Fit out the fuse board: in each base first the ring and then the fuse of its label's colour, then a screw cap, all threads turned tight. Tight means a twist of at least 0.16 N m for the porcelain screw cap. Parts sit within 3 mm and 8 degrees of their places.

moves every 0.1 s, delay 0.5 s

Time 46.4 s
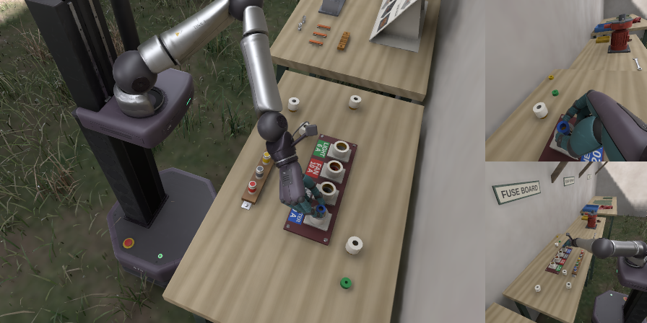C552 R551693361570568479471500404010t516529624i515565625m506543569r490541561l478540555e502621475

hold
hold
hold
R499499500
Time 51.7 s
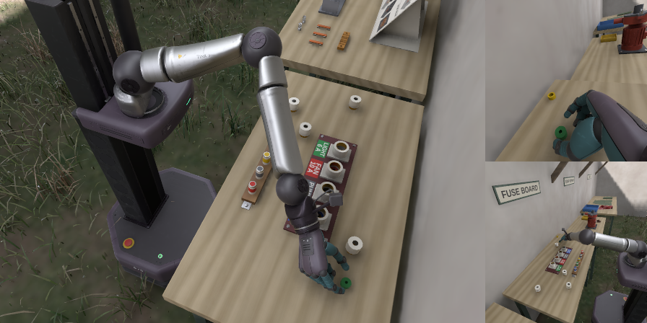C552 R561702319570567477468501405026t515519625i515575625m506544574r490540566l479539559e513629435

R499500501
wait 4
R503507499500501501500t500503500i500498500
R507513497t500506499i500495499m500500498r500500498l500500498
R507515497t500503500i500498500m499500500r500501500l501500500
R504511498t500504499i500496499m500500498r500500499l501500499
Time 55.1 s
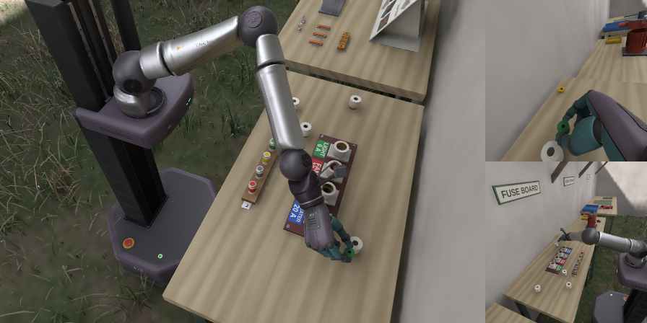C552 R565694336571568481474500403009t515531624i515565626m507544569r490541562l479540556e510622445

R508494570501490500500
R508496570501490500500
R508497570500490499500
R509499571500490499500
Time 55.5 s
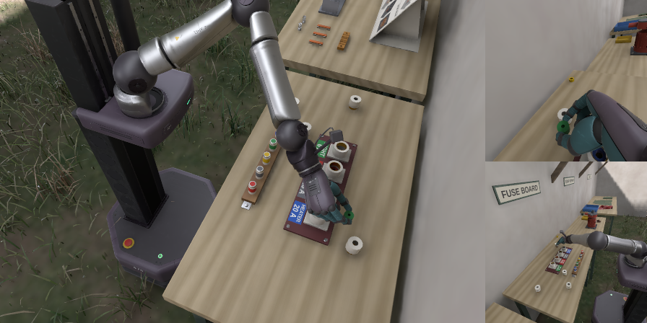C552 R567690358572568488484499401009t515531624i515565626m507544569r490541562l479540556e505618463

R509500571500490500500
R509502568500490500500
R508503564500491500500
R506506553500492500500
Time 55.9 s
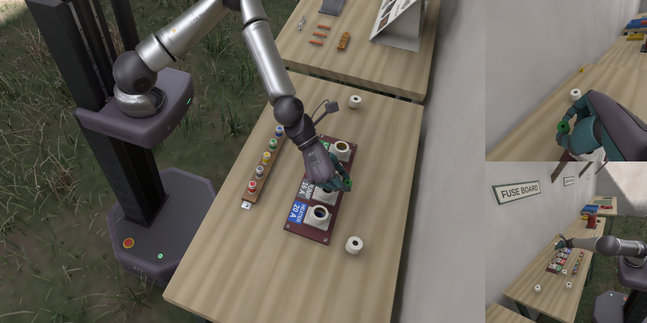C552 R569688380573568496495500400009t515531624i515565626m507544569r490541562l479540556e498616479

R505510540
R502512525501496500500e493510514
R501512513e498511509
R500508505e501509505
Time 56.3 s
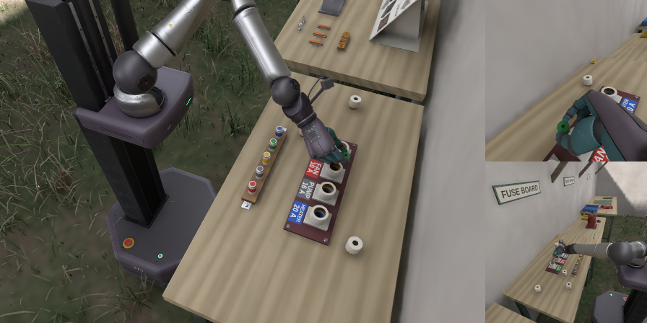C552 R572689402573568504506500400009t515531624i515565626m507544569r490541562l479540556e488615492

Re501505502
hold
hold
hold
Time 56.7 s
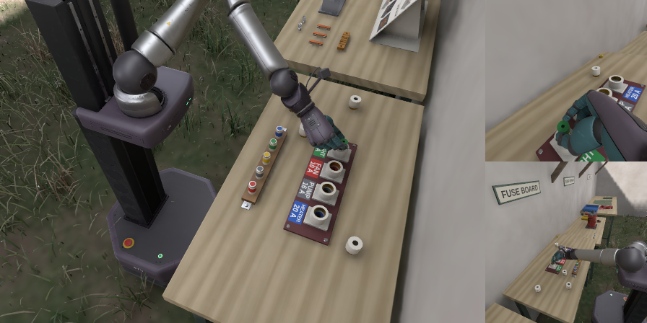C552 R573691414573568508511500401009t515531624i515565626m507544569r490541562l479540556e482618499

hold
hold
hold
R498499499
hold
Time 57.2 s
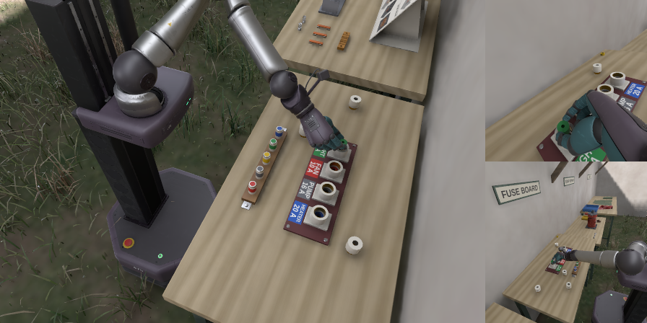C552 R573693416573568509512500401009t515531624i515565626m507544569r490541562l479540556e482620500

hold
hold
R499503500499500498500
R499506500499500496500
R499507501
R499505501500500497500
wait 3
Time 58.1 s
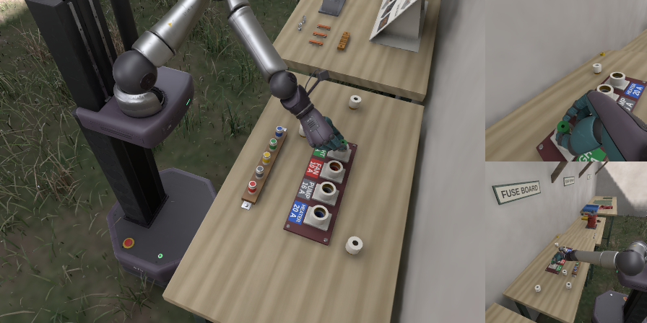C552 R573694416573567509512500401009t515531624i515565626m507544569r490541562l479540556e482621501

hold
Rt500502499i500497499
Rt500501500i500499500
Rt500498500i500502500
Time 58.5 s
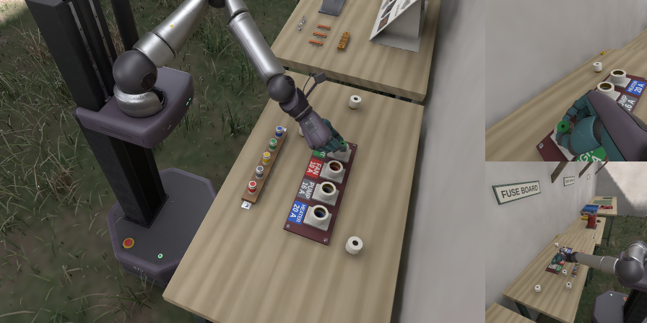C552 R573695416575565509512499401009t515531624i515565626m507544569r490541562l479540556e482628504

Rt500496500i500505500
hold
Rt500497500i500502500m500500501r500500501l500500501
Rt500498500i500499500m500500502r500500502l500500502
Rm500499503l500499502
Rm500499503r500500502l500499502
Rm500500502r500500502
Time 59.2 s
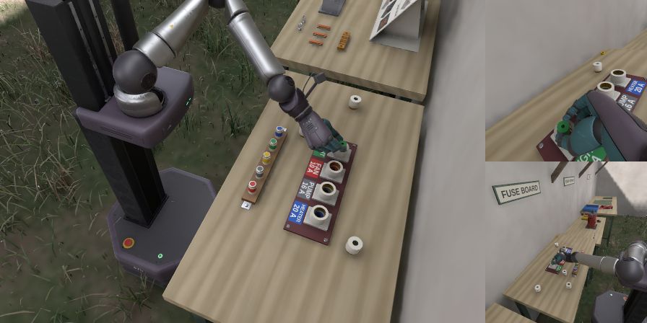C552 R573695416575565509512499401012t515529624i515568626m507544569r490541562l479540556e482628504

Rm500501502l500500502
Rr500499501l500500501
Rm500501502
hold
hold
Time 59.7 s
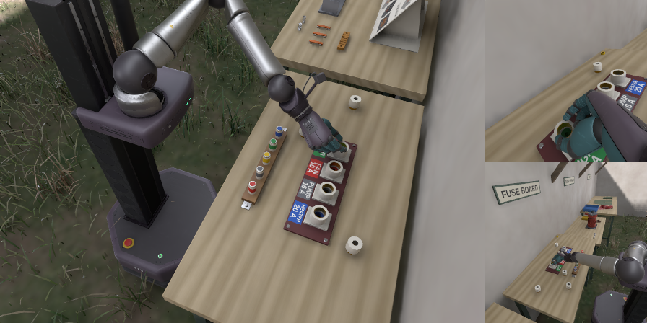C552 R573695416575565509512499401016t515525624i515569626m507542572r490541565l479539558e482628504

R495490501500502500500t500495500i500504500
R489483503500504500500
R475480510501511499500
R461483517500517498500
R451488523500523497500
R446493525500525497500e453459508
R444496525500526498500
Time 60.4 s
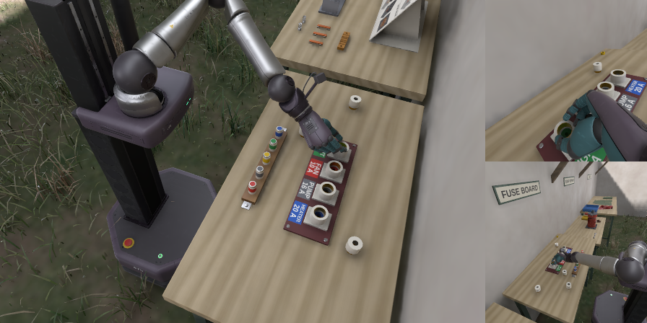C552 R573695416575565508512499401018t515524624i515570626m507544574r491540566l479539559e482628504

R444498525500526498500e463459493
R444500525499526498500e468464491
R444502526499526498500e475468487
R447504524499525498500e484472484
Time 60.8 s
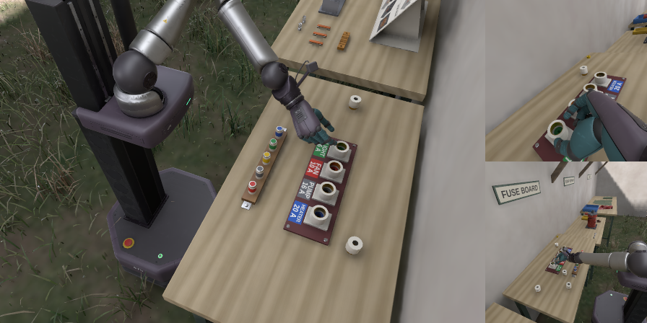C552 R564690420577564498497499400023t515521624i515573626m507544575r491540566l479539559e472616506

R452505522499523498500e492475482
R461506518499519498500e499481484
R469506514499515499500
R479507509500510499500
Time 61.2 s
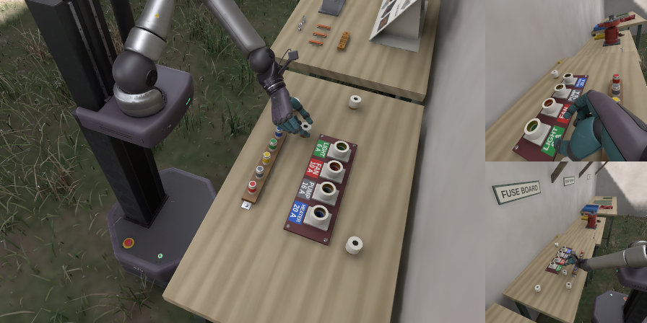C552 R547689426575562477470500405023t515521624i515573626m507544575r491540566l479539559e459604506

R487507505
hold
R497502501500502500500
R498501500500501500500
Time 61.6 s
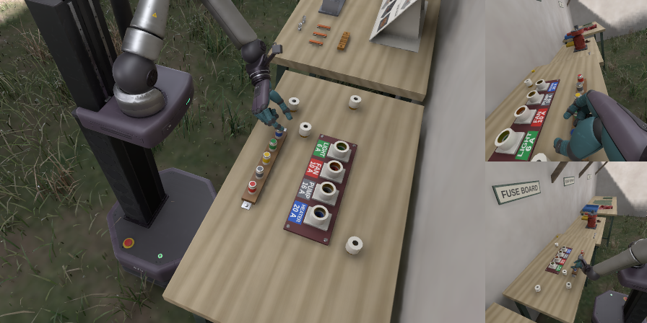C552 R531690432568560458448500415023t515521624i515573626m507544575r491540566l479539559e455596501

R499500500
hold
hold
R503505496t500504499i500496499m500500499
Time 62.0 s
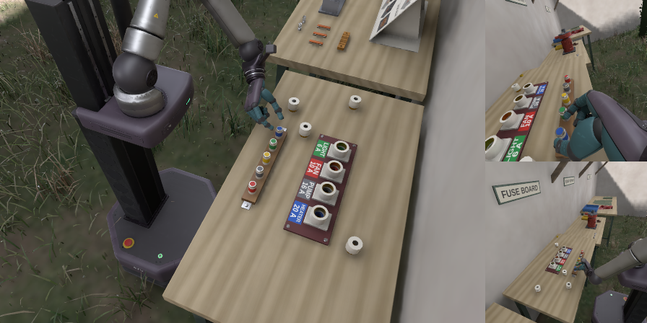C552 R526692434565559452441500420023t515521624i515573626m507544575r491540566l479539559e456595500

R507510493t501506499i501494499m500500497r499501498l500500498
R508515492t500503500i500497500m499500500r499500500l501500500
R507515493t500503500i500498500m500500499r500500499l500500499e517512502
R504512495t500497500i499501500m500500502r500500502l500500501e514507498
R502509497t500499500m500500501r500500501l500500501e511502496
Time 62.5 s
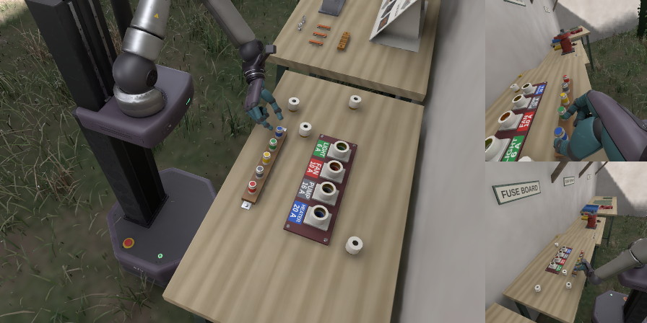C552 R525692434564559452440500420023t515521624i515573626m507544575r491540566l479539559e456595500

Re507500496
hold
hold
hold
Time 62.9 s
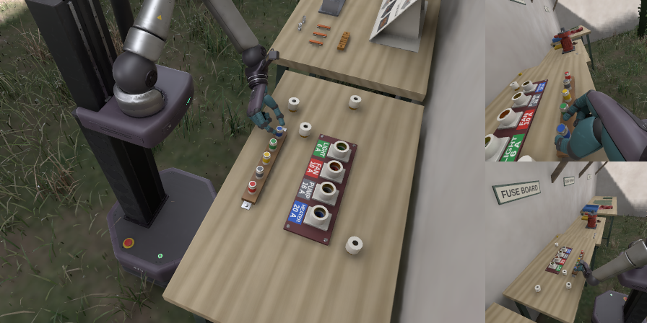C552 R528697432564559451440500420016t515525624i516569625m506544573r490540565l479539559e460599501

Rt500505500i500496500
Rt500509500
Rt500503500i500496500
Rt500503500i500496500
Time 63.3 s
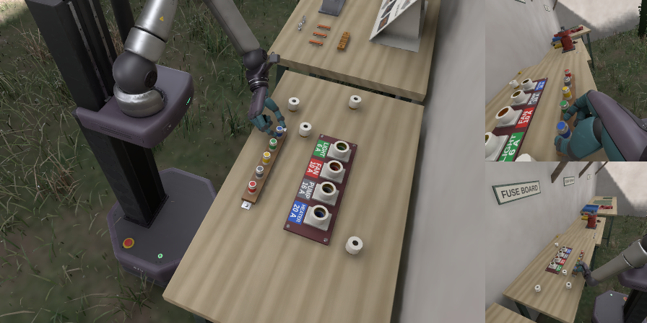C552 R528698432564559452440500420018t515524624i515570625m506544574r490540566l478539560e463599500

Rt500502500i500496500
Ri500495500
Rt500501499i500498499
Rt500505498i501494498m500500498r500500498l501500498
Rt501510497i502490497m500500497r500500497
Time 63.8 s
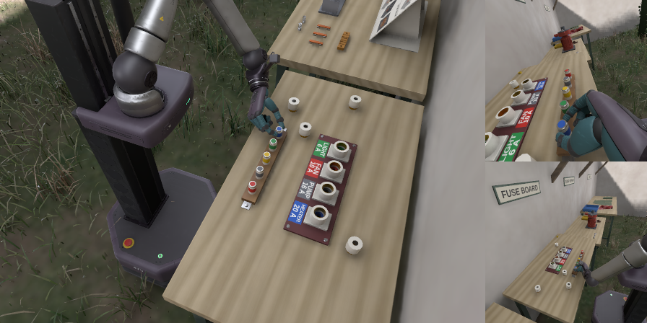C552 R528698432564559452440500420010t515530624i515566625m506544574r490540566l478539560e463599500

Rt501511497m500500497r500500497l501500497
R499498500m500500497r500500497
R499494500m500500497r500500497l501500497
R499487499m500500497r500500497
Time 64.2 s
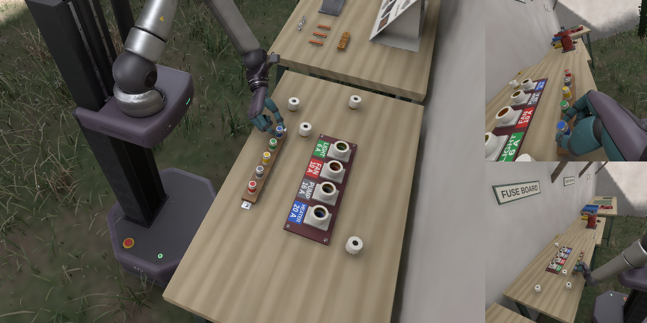C552 R528698432564559452440500420009t515530624i515564626m506544574r490540566l478539560e463599500

R500478495500499500500m500500497r500500497l500500498
R502471488500498500500m500500497r500501497l500500498
R506468471500496500500
R511469453500493500500m500500497r500501498l500501498e500483481
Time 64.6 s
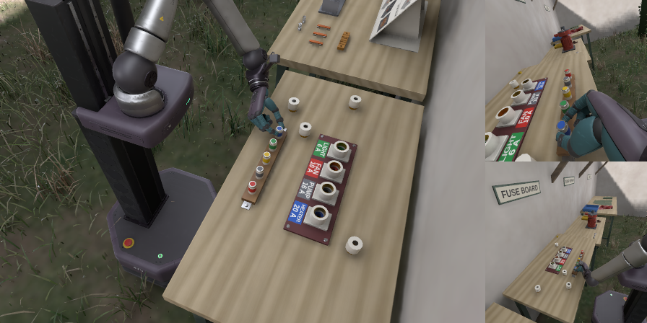C552 R528698432564559452440500420008t515531624i516563625m506544571r490540562l479539557e463599500

R515475437500492500500e509490483
R517481430500490500500
R518486426500490500500m500501498r500501499l500501499
R518490425499490499500
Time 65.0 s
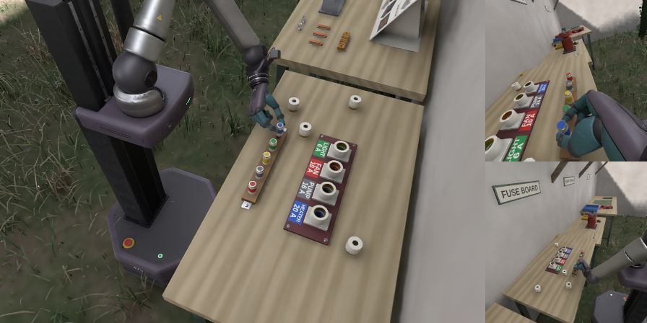C552 R529693431565559452440500420008t515531624i516563625m506544567r490540559l479539554e461595497

R519493424499490499500e541532502
R518496426499489499500t502510498r499502499l500501500e549555514
R515498432500490500500e554582524
R512500440501492501500e553602527
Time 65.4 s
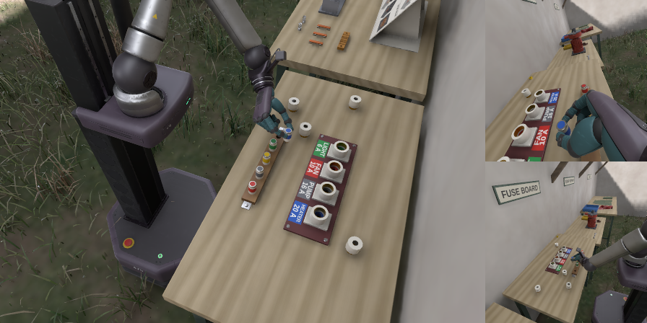C552 R533685418567560457446500416008t515531623i516563625m507544564r490541557l479540552e463590491

R512499447500493500500e551606515
R514499448500492500500
R514502447500492500500
R512505451500492500500
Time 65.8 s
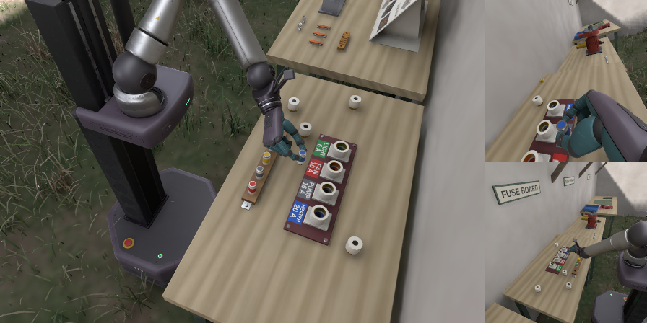C552 R541682393573559465457500410008t515531624i516563625m507545562r490542556l478541551e474598491

R510507460499494500500
R506508474
R502508486500498499500
R500506494
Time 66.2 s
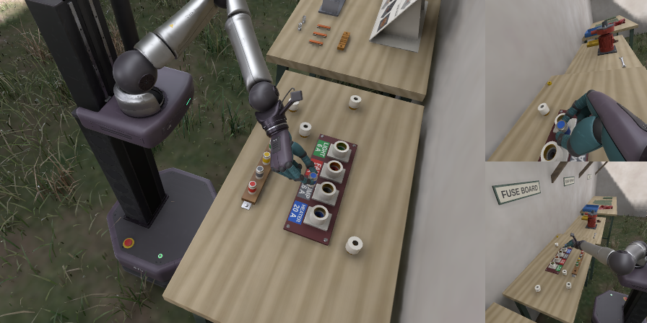C552 R545682377575559470463500407008t516531624i516563625m507545562r490543556l478542551e490628496

hold
R499501499
hold
hold
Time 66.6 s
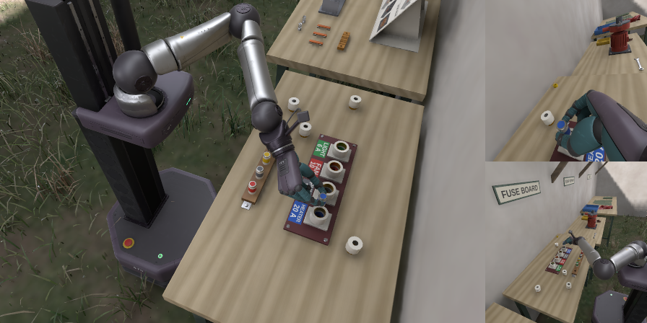C552 R550684362577560476471500404008t516531624i516563625m507545562r490543556l478542551e502644487

R498501499
R498503500
R498505500
R498506500
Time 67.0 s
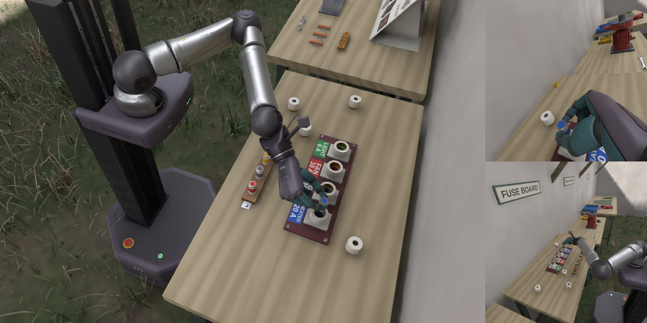C552 R551686361577559477471500404008t516531624i516563625m507545562r490543556l478542551e503647486

R498506500
R499507500
R499507500
R499507500
R499507499
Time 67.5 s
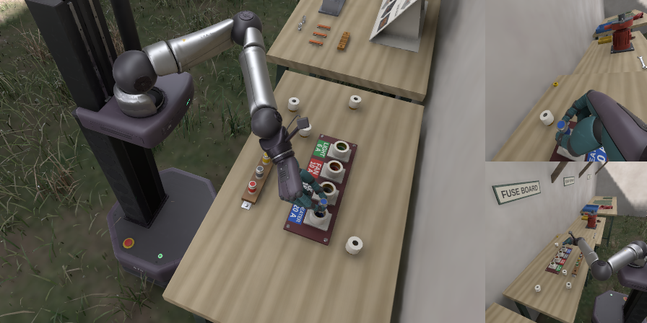C552 R551687361577559477471500404008t516531624i516563625m507545562r490543556l478542551e503648486

R499507499
R499507499
R498507500
R498507500
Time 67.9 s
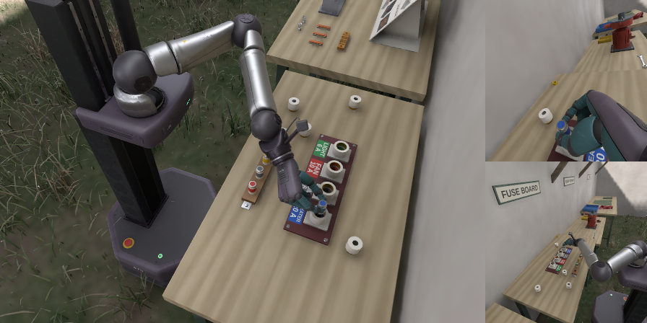C552 R551689361577559477471500404008t516531624i516563625m507545562r490543556l478542551e503650486

R498507500
R499506499
R499506499
hold
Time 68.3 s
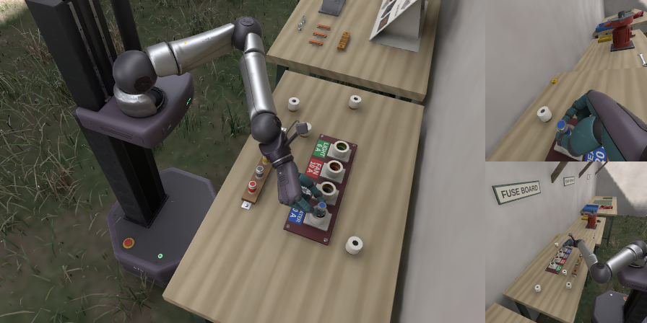C552 R551692361577559477471500404008t516531624i516563625m507545562r490543556l478542551e503652486

hold
hold
R499500500
hold
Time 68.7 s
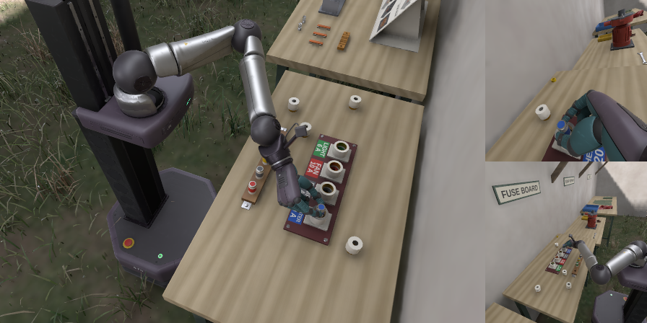C552 R551694361577559477471500404008t516531624i516563625m507545562r490543556l478542551e503654486

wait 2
Rt500508498i501492498
R499498499t500503499i500497499
Rt500499500i500501500
Rt500497500i500503500
Rt500497500i500503500
hold
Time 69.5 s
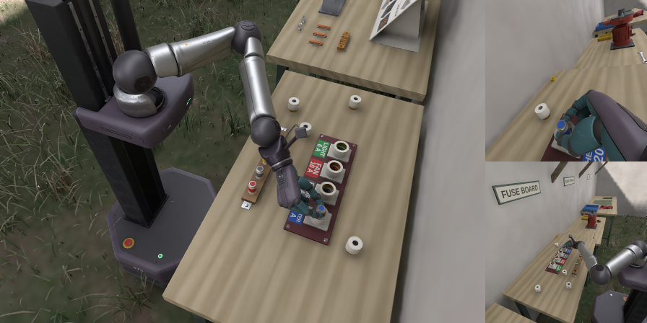C552 R551695361577559477471500404008t516531624i516563625m507545562r490543556l478542551e503656486

Rm500499504r500499502l500499501
Rt500499500i500501500m500499506r500498506l501498505
R498498500t500493500i500506500m500500506r500499504l500499503
R495491501500498500500m500501504r501497504l501499505
